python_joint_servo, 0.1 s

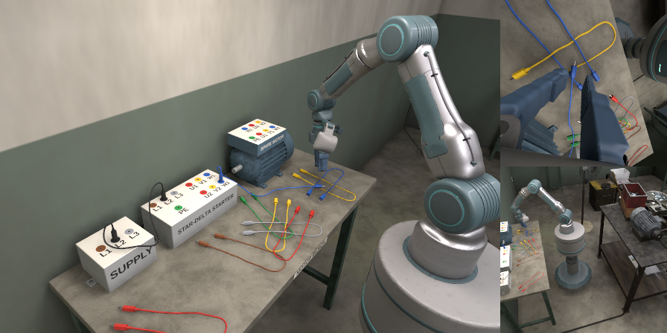R joints 8 36 101 -1 56 -69, 521 -74 97, -24 2 -97, -85 48 22, 27. Torso joints 179. Base. Camera -196 765 731, 70 -50 -52, -56 -83 4
arm.servo_j([0.144, 0.632, 1.768, -0.015, 0.985, -1.196])
arm.gripper.move(0.027)
torso.move(0.179)
base.move(0.000, 0.000, 0.000)

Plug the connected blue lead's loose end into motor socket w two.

arm.servo_j([0.166, 0.725, 1.732, -0.006, 0.987, -1.299])
